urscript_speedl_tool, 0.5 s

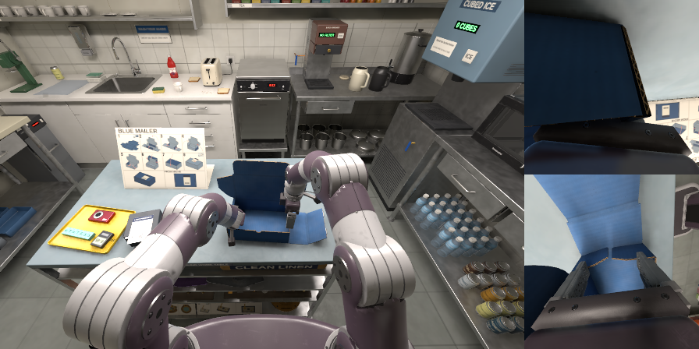R 110 686 491, -1 100 0, -11 0 -99, 86. L -130 742 521, -14 81 57, -98 -21 6, 26. Base. Head 0 43. Camera 1652, 0 69 73, 100 0 0

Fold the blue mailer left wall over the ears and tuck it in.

speedl(in_tool([0.078, 0.008, -0.068, 0.09, -0.07, 0.58]), a=5) # right
rq_move(99) # right
speedl(in_tool([-0.008, 0.003, -0.010, 0.00, -0.01, 0.01]), a=5) # left
rq_move(219) # left
set_base([-0.001, 0.000, -0.001])
set_head([0.00, 0.00])
